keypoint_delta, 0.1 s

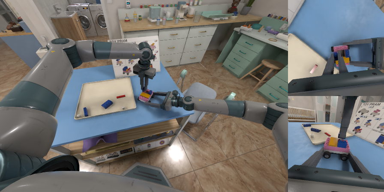R 41 557 463, -84 34 43, 45 0 89, 95. L 1 495 501, 0 100 0, 89 0 -45, 15. Base. Head 12 49. Camera 1378, 0 75 66, 100 0 0

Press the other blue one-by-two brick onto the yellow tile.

R501501500504500509495500491 L500508500487500507514500493 B500500500
